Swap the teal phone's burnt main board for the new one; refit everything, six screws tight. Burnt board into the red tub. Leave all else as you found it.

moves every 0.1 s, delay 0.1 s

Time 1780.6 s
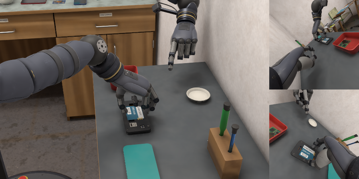C534 R503644442500600500599500515043t515518624i524575625m507576625r490540566l479539559e433580373 L536638490493594466519534592000t532422594i529390621m505459564r490462559l478463555e484560544

Rt500501500i500499500m500499500r499500500l500500501
R500500499
Ri500501500r500500501l500500501
R500502499
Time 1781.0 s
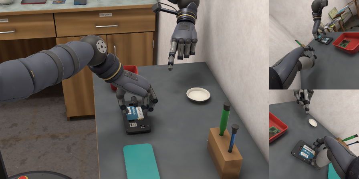C534 R503644442500600500599500515038t515521624i524574625m507574625r490540566l479539560e433580373 L536638490493594466519534592000t532422594i529390621m505459564r490462559l478463555e484560544

R500503499
R500504500
R500504500
hold
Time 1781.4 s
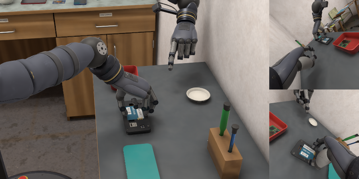C534 R503646442500600500599500514040t515519624i524574625m507575625r490540566l479539560e432581373 L536638490493594466519534592000t532422594i529390621m505459564r490462559l478463555e484560544

hold
R500501500
R500502500
R500504500
R500505500t500501500
R499507499
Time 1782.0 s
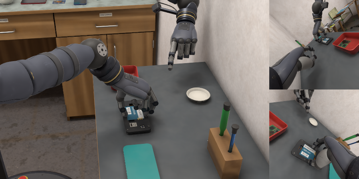C534 R503646442500600500599500515041t515519624i524574625m507574625r490540566l479539560e432581374 L536638490494594466519534592000t532422594i529390621m505459564r490462559l478463555e484560544

R499508499
R499509499
hold
Rt501502501
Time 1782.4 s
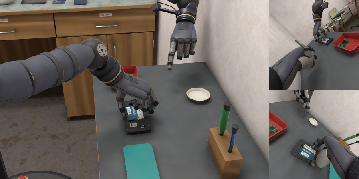C534 R503646442500600500599500515041t514518624i524574625m506574625r490540566l479539560e433581374 L536637490494594466519534592000t532422594i529390621m505459564r490462559l478463555e484560544

hold
Ri500501501m499500501
hold
hold
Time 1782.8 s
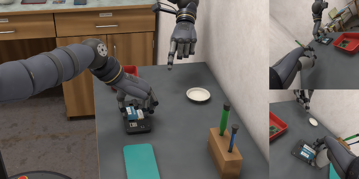C534 R503646442500600500599500515040t514519625i523574626m506574625r490540566l479539560e433581374 L536638490494594466519534592000t532422594i529390621m505459564r490462559l478463555e484560544

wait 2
R499511498m500501500
R499512498t502502499i501502500
Rt502503499m501501500
R498512498
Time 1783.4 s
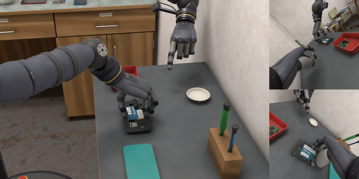C534 R504646442500600501599499515040t514518625i523573626m506574625r490540566l479539560e433581374 L536637490494594466519534592000t532422594i529390621m505459564r490462559l478463555e484560544

hold
hold
R499514499m500501501
R499515499t502504500
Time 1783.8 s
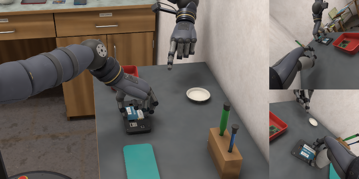C534 R503646442501600501599499515041t515518624i524574625m506574625r490540566l479539560e432581374 L536637490494594466519534592000t532422594i529390621m505459564r490462559l478463555e484560544

hold
Ri500503500
Rt502505501
hold
Rt501503500i500501500m500500501
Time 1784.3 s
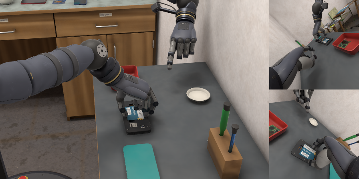C534 R504647442501600500599499515041t515518624i524574625m506574625r490540566l479539560e432581374 L536637490494594466519534592000t532422594i529390621m505459564r490462559l478463555e484560544

R498513498t501507500i500496500m500497500r500500498l500500499
R498511498t501511498i499493499m500495499r500500497l501500497
R498510499t501512498
R499508499t501510498m500497499r500500497l501501497
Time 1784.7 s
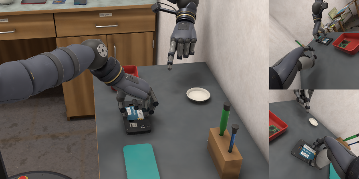C534 R503647442500600500599500515037t514519624i523572625m506571625r490540564l479539558e433581374 L536638490494594466519534592000t532422594i529390621m505459564r490462559l478463555e484560544

R500505499t501507499i500499500m500501500r500500497l501500497
R501503499t501504500i500501501
R501501499t501496501i501505501m500505501r500500502l500500503
R500499499t500495501i501506501m500504501r500499503
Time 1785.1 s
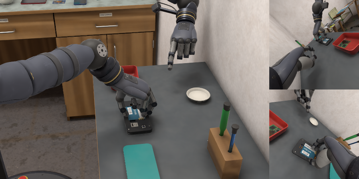C534 R503647442500600500599500515032t515523623i523570625m506571624r490540561l479539555e432581374 L536638490494594466519534592000t532422594i529390621m505459564r490462559l478463555e484560544

R500497499t500494501i501506501
R500494500r500500502l500500502
R500490500t500499500i500499500
R500487500t500501500
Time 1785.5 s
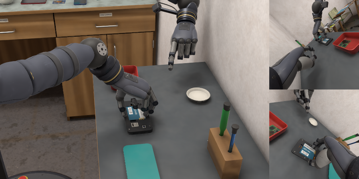C534 R503645442500600500599500515043t515518625i524576626m506574625r490540565l479539559e432580373 L536638490493594466519534592000t532422594i529390621m505459564r490462559l478463555e484559544

R500484500e505493494
R500483500r500500501
R500488500t500501500
hold
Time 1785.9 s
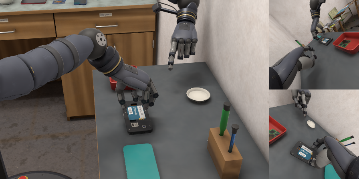C534 R503639441500600500599500514041t515519624i524575626m506574625r490540566l479539560e434578371 L536638490493594466519534592000t532422594i529390621m505459564r490462559l478463555e484559544

hold
hold
Lt502499500i500498499m500501501
Lt510494498i499490495m500503515r500501505l500500501
Lt518487494i499480488m500480552r499496535l500502513
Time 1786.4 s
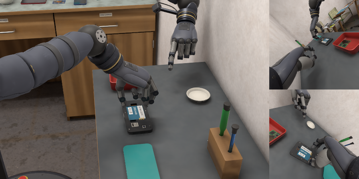C534 R503638441500600500599500514040t515519624i524575626m506574625r490540566l479539560e434578371 L536638490493594466519534592000t533422595i529389621m505460564r490462559l478463555e484560544

Lt520481487i498476485m499424558r495455561l493483543
Lt515480481i498478483m499388524r493399538l484437544
Lt509486483i499486487m499409493r494401509l479417519
Lt501492491r497438483l486433492
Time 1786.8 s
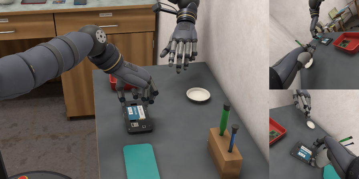C534 R503638441500600500599500514040t515519624i524575626m506574625r490540566l479539560e434578371 L536638490493594466519534592018t557402580i527362603m504375622r484397621l467430605e484560544

Lt499498499i499501501m500492493l496472485
Lt501508507i493522519m499521512r500506504l500495496
Lt496522512i490556530m500568514r502544517l502516510
Lt485536512i491581523m501596482r505586497l511559509
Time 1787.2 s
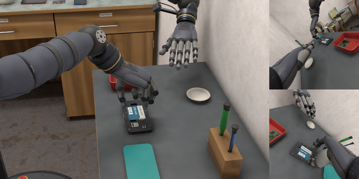C534 R503638441500600500599500514040t515519624i524575626m506574625r490540566l479539560e434578371 L536638490493594466519534592019t557401579i523369610m504365616r483367607l459383591e484560544

Lt471545502i497570509m502578456r506586461l517576480
Lt471538494i500539499m502538457r505553446l515559462
Lt479526493m501508480r502515462l509523463
Li500504499m501502493l504503484
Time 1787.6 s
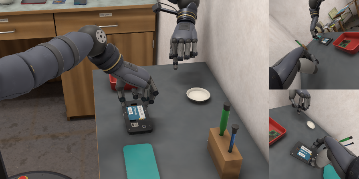C534 R503638441500600500599500514040t515519624i524575626m506574625r490540566l479539560e434578371 L536638490493594466519534592000t530448584i517446626m506456581r490460573l476461572e484560544

Lt496503498i500504499m500500495r500500497l501500494
Rt500499500i500501500m500499500 Lt498502499i500505499m500500495l500500496
Rt500493501i498509501m499491497
Rt500482501i496520501m499478480
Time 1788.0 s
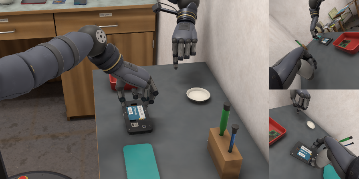C534 R503638441500600500599500514041t515519624i524575626m506574625r490540566l479539560e434578371 L536638490493594466519534592000t522455581i517451625m506456575r490460566l477462561e484560544

Rt500475500i493526499m500471460
Rt500476497i494521497m501479455
Rt500484497i495512497
Rm501498489
